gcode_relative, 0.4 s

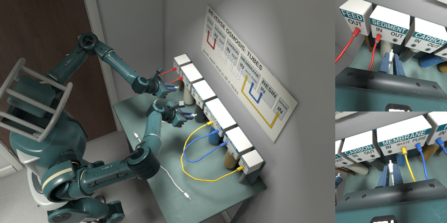R 614 -97 237, 80 -2 -60, -3 -100 0, 12. L 626 97 218, 82 5 -57, 5 -100 -1, 12. Base. Camera 187 -731 1339, 26 52 -82, 90 -44 0

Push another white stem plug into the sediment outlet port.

T1 G91 G1 X6.1 Y2.7 Z5.5 A-0.1 B0.0 C1.6 S0.0
T2 G91 G1 X19.1 Y-2.7 Z-7.3 A0.0 B0.1 C-1.7 S0.0
